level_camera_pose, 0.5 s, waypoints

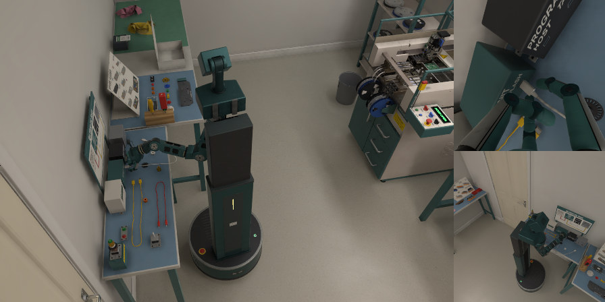R -611 1703 1375, -54 84 -9, 83 54 14, 33, tips 0 30 106, 19 11 152, -19 11 152. Base. Camera 2606, -1 75 66, 100 1 0
R347926594446584491583554514033t500500500i500500500m500500500 B500500500

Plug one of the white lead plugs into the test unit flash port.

R350925594447584491583554515032t500500499i500499500
